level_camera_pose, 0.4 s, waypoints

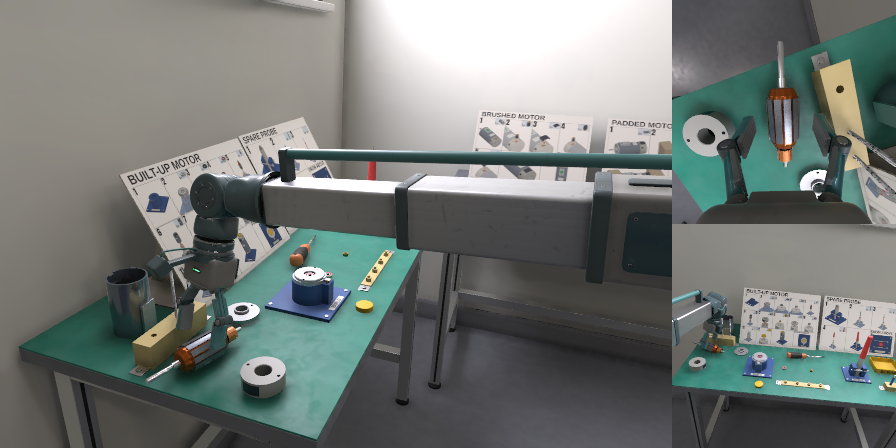R -211 443 668, -16 97 -20, -79 -1 61, 72. Base. Camera 500, 1 35 94, 100 -2 0
R447611417484597480421499561072 B500500500

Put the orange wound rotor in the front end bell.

R447618417
